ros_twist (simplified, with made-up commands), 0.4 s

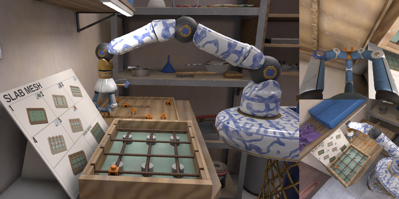R 680 -35 73, 1 0 -100, 18 98 0, 8, tips 0 -13 132, 10 6 132, -10 6 132. Base. Camera 452 912 390, 5 -96 -26, -100 -5 1

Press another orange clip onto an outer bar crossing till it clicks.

twist: {linear: {x: -0.180, y: 0.113, z: 0.083}, angular: {x: 0.01, y: 0.00, z: -0.19}}
gripper: {position: 0.008}
thumb: {thumb_x: 0.000, thumb_y: 0.000, thumb_z: 0.000}
index: {index_x: 0.000, index_y: 0.000, index_z: 0.000}
middle: {middle_x: 0.000, middle_y: 0.000, middle_z: 0.000}
cmd_vel: {linear: {x: 0.000, y: 0.000}, angular: {z: 0.000}}
